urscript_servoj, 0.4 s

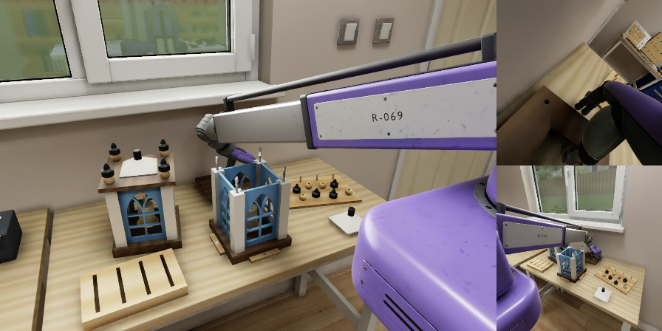R joints -14 71 313 -37 -81 110, 801 70 30, 0 0 -100, 5 -100 0, 57, tips 15 11 122, 23 83 123, 6 83 123, -9 31 78, -18 32 70. Torso joints 708. Base. Camera -79 421 550, 82 -35 -44, -39 -92 1
servoj([-0.2405, 1.2426, 0.313, -0.6393, -1.4204, 1.9171])
rq_move(99)
set_thumb([0.015, 0.011, 0.122])
set_index([0.023, 0.083, 0.123])
set_middle([0.006, 0.083, 0.123])
set_ring([-0.009, 0.031, 0.078])
set_little([-0.018, 0.032, 0.070])
set_torso([0.708])
set_base([0.000, 0.000, 0.0000])

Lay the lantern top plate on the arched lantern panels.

servoj([-0.2402, 1.2374, 0.315, -0.6399, -1.4147, 1.9200])
rq_move(124)
set_thumb([0.015, 0.015, 0.122])
set_index([0.023, 0.079, 0.123])
set_middle([0.006, 0.075, 0.123])
set_ring([-0.009, 0.031, 0.077])
set_little([-0.018, 0.032, 0.071])
